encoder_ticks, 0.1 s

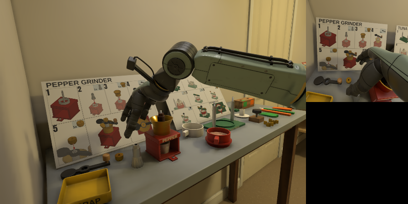R joints -37 -8 114 -23 -62 71, 507 261 983, 23 44 -87, 92 -38 5, 97, tips 19 -2 149, 30 113 150, 8 113 150, -13 48 80. Torso joints 804. Camera 40 459 1152, 83 -53 -20, -55 -84 -5
1629,1954,3344,1787,1340,2859,97,19,-2,149,30,113,150,8,113,150,-13,48,80,804

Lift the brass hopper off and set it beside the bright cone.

1612,1941,3403,1725,1240,2939,99,19,-3,149,30,114,150,8,115,150,-13,48,80,804
